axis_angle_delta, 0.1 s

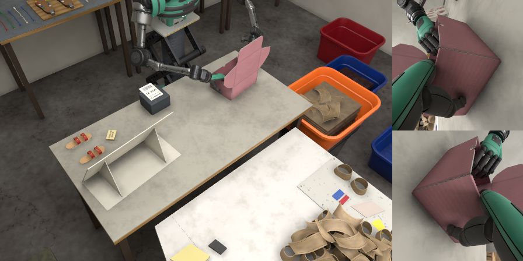R 507 -118 34, 46 17 -87, -8 99 15, 9, tips 21 40 124, 21 63 124, 4 66 124, -12 64 121, -27 68 109. L 500 99 40, 54 -21 -81, 11 98 -18, 8, tips 16 -39 124, 21 -66 124, 5 -58 127, -12 -60 121, -27 -65 109. Base. Camera 1416 -1199 1341, -47 45 -76, 69 72 1

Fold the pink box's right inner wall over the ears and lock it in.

right position: -0.1 0.2 -1.7; rotation: 0.15 -0.93 0.35 4.3; gripper: 0.0; thumb: -0.5 1.2 -0.5; index: 0.0 0.1 0.0; middle: 0.0 0.0 0.0; ring: 0.0 0.1 0.0; little: 0.0 0.0 0.0
left position: 0.0 -0.3 -1.1; rotation: 0.17 -0.92 -0.34 1.4; gripper: 0.0; thumb: 0.0 -1.2 -0.4; index: 0.0 0.0 0.0; middle: 0.0 0.7 -0.3; ring: 0.0 0.0 0.0; little: 0.0 0.0 0.0
base: 0.0 0.0 0.0
